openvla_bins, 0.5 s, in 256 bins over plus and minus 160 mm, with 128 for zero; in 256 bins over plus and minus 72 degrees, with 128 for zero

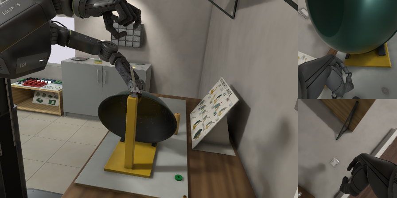R -42 -162 541, 57 80 18, 81 -50 -31, 10, tips 14 23 90, 14 56 92, 5 36 62, -9 34 55, -18 33 50. L -25 132 1073, -5 95 30, -58 -27 77, 2, tips 14 -28 90, 16 -48 91, 6 -37 55, -8 -35 49, -18 -34 44. Base. Camera 538, 8 -94 -33

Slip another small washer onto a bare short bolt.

128 128 129 128 128 128 32 128 128 128 128 128 128 128 128 128 128 128 128 128 128 128 155 46 131 128 136 131 0 129 126 127 128 129 128 128 128 129 128 128 129 128 128 128 128 128 128
